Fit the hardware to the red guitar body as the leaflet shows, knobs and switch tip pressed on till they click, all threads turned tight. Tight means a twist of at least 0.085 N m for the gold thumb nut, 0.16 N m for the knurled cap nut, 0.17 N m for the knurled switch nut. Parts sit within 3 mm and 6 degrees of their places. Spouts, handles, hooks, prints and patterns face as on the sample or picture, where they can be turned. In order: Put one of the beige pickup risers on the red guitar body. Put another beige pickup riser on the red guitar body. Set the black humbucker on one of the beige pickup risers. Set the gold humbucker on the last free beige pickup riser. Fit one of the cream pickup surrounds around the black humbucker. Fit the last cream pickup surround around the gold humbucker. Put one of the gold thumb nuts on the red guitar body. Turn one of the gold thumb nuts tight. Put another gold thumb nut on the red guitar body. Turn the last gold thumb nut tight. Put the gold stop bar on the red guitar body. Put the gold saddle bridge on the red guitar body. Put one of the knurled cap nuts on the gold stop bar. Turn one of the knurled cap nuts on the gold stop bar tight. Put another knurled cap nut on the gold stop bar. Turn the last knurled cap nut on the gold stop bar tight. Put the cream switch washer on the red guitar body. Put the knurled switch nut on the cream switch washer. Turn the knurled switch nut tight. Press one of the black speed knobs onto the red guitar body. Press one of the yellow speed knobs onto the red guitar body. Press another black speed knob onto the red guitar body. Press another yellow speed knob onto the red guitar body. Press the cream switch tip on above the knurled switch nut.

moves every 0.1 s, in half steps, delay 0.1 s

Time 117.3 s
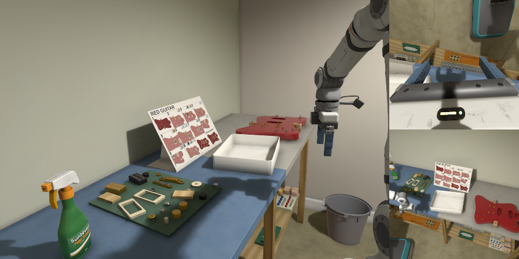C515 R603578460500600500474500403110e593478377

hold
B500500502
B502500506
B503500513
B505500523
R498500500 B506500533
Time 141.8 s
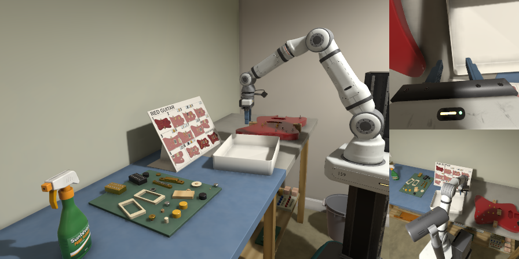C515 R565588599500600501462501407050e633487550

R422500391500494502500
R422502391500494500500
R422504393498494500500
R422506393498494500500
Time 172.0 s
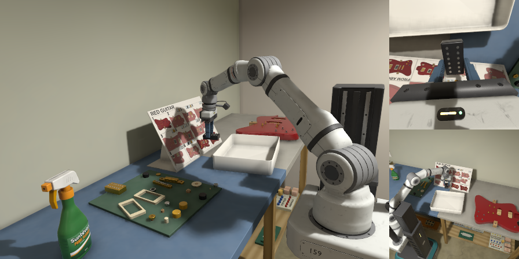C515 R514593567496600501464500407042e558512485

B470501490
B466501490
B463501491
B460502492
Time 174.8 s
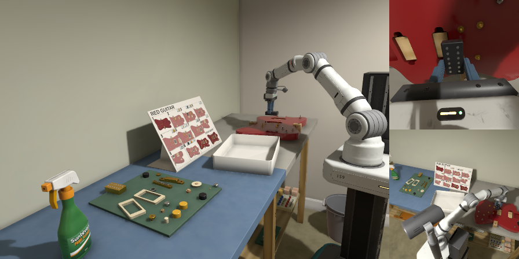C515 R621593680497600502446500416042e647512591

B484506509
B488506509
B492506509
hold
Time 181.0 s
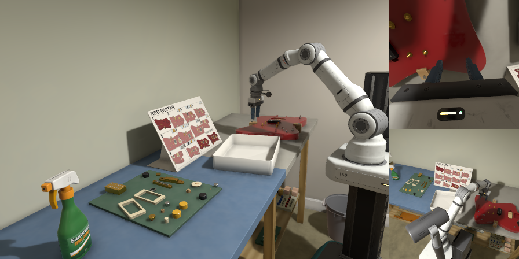C515 R589594652497600502435500424051e637501578

B519500506
B532500511
B542500515
B548500519
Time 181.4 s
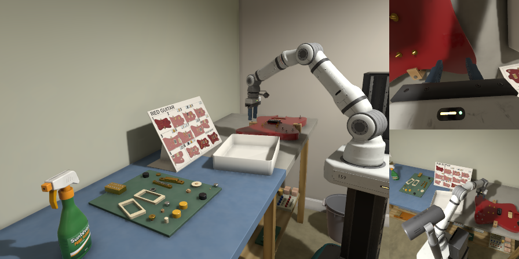C515 R581594644497600502436500424051e632501572

B550500522
B547500522
B540500521
B529500518
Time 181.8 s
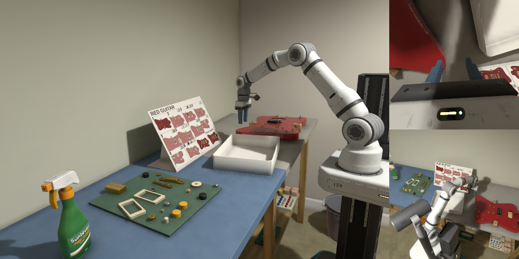C515 R563594625497600502438500421051e617501556

B515500514
B507500509
R504500504 B507501507
B513501507
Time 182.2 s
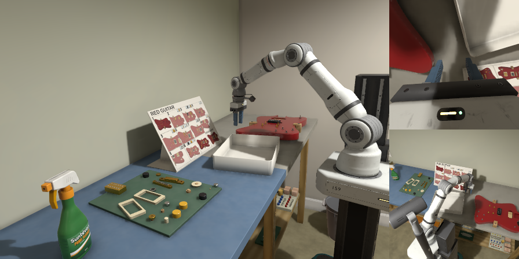C515 R557594619497600502440500420051e611501549

B520501507
B526500507
B532500507
B538500508
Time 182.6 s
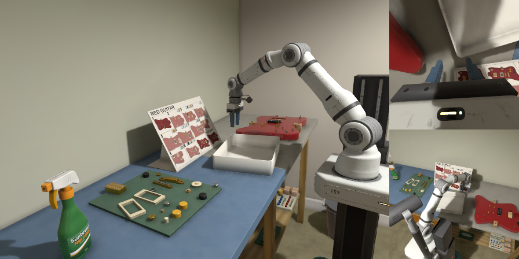C515 R550594611497600502441500419051e606501542

B543500510
B548500511
B552500513
B556500514
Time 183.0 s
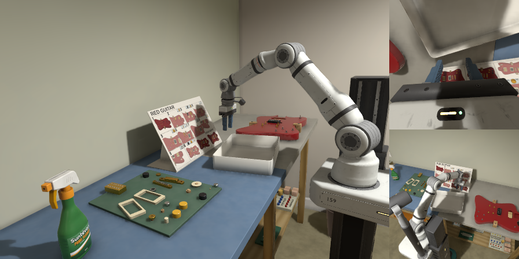C515 R538594595497600502442500418051e595501528

B559500516
B562500517
B564500518
B565501519
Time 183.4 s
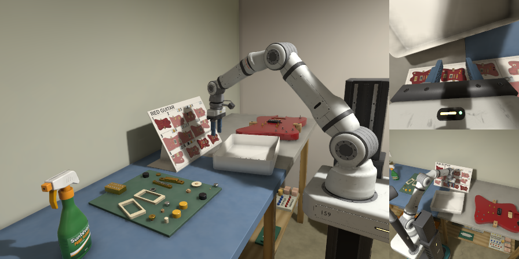C515 R520594574497600502444500417051e579501508

B565501521
B565501521
R500500500 B564501520
B563502520
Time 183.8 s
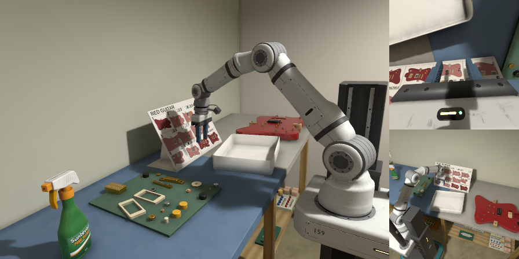C515 R501594549497600502446500416051e562501486

B560502519
B557502518
R502500502 B554502516
B550502515
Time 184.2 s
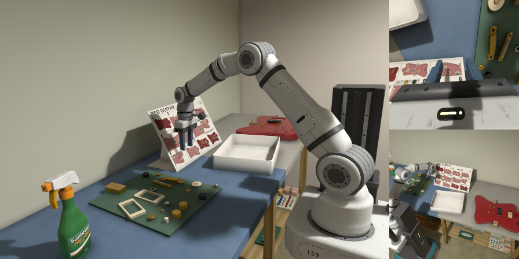C515 R484594526497600502449500414051e547501464

B545502514
B540502512
B534502509
B528502507
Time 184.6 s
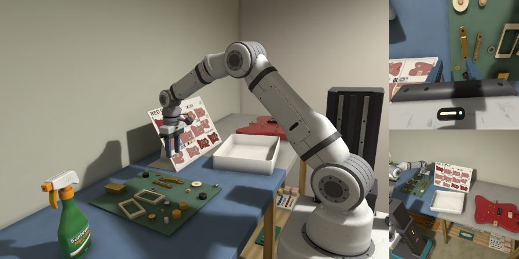C515 R471594508497600502451500413051e535501447

B522502505
B516502502
B509502500
hold
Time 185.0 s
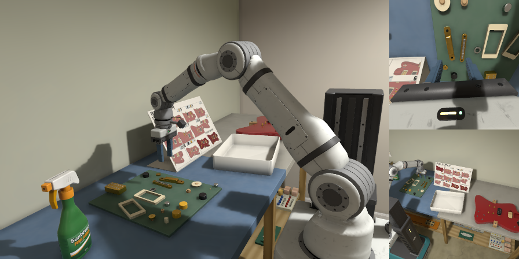C515 R466594499497600502452500412051e529501438

hold
hold
hold
R483498491 B500500500
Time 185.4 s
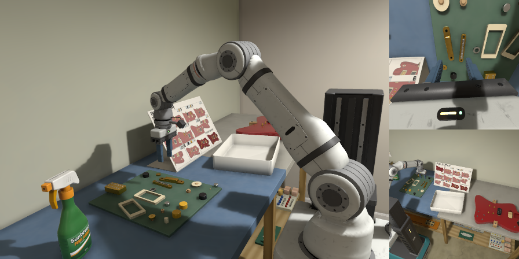C515 R466594499497600501452500412051e529501437

R463494483
R436492469
R417492460
R397494455500500502500
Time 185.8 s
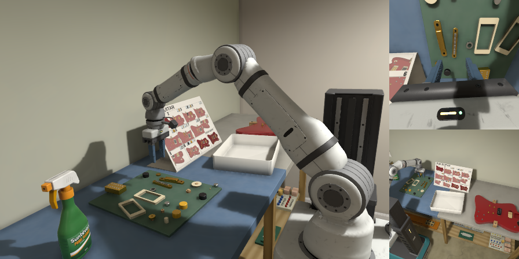C515 R457593495497600501452500412051e525503436

R381502458
R374520471502500502500
R377538485
R391550494
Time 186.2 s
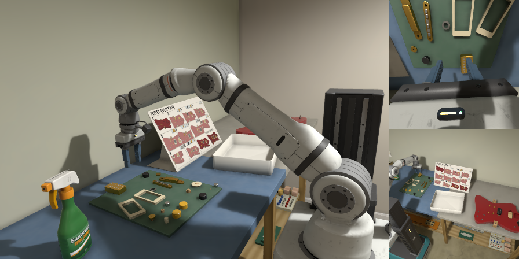C515 R433595488497600502452500412051e512514435

R412556498500502502500
R442554500
R468544500
R486524501
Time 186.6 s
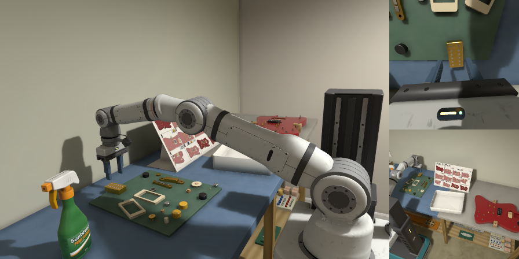C515 R417606487496600502451500413051e498538437

R496508500
hold
hold
R502510498
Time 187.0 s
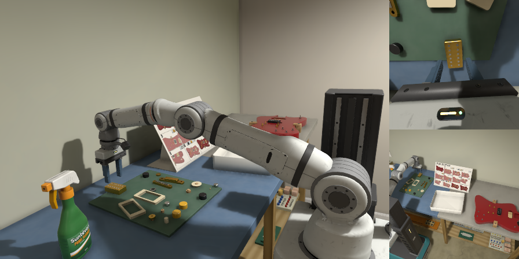C515 R416608487496600502451500413051e497541437

R502522498
R502534498
R502538498
R502534498
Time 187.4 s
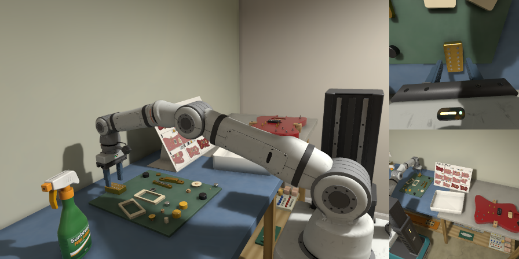C515 R416613487496600503451500413051e497541437

R502524498
R500512500
hold
hold
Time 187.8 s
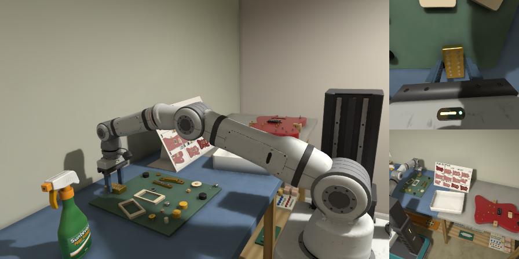C515 R416617487496600503451500413051e497542437

hold
R500498500500500500484
hold
R500500500
hold
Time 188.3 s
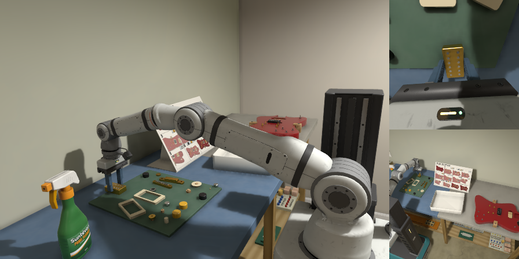C515 R416617487496600503451500413042e497542437

hold
R500500500500500500492
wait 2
R500484500
R502464500
R508436503500498502500
R523420508500494502500
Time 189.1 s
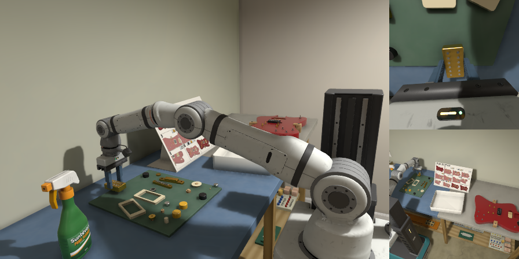C515 R416613487496600502451500413042e497541437

R547410519500492500500
R572412527500492498500
R589420534500490500500
R597432537500490500500
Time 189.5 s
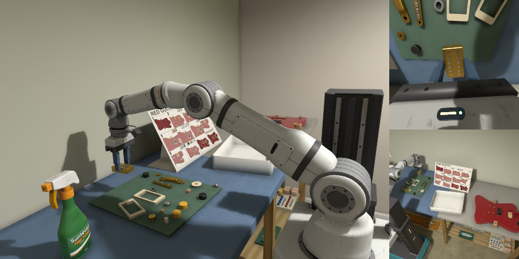C515 R427596491495600502456500410042e504527437

R601446545500490500500
R604462555500490498500
R603482565500490498500
R597498573500492500500
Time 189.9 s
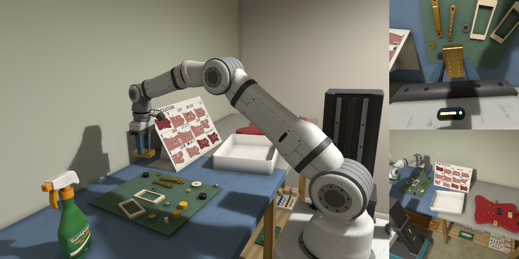C515 R448586501495600502463500407042e518511439

R590506574500492500500
R579510567500492498500
R560508554500494498500
R543506541500496500500
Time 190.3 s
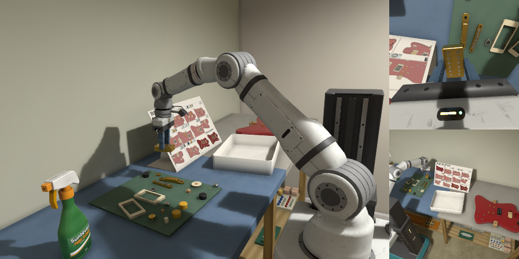C515 R466587515495600501468500405042e527508445

R524502522
R511500507
hold
hold
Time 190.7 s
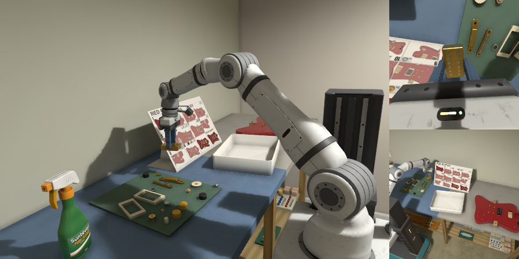C515 R470588519495600501470499405042e530508447

hold
hold
B498500500
B496500499
B493500499
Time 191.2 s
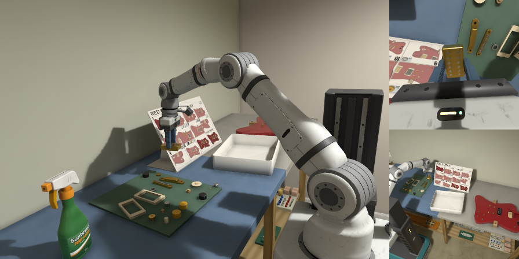C515 R470588519495600501470500405042e530508448

B489500498
B486500497
B483500495
B480500494
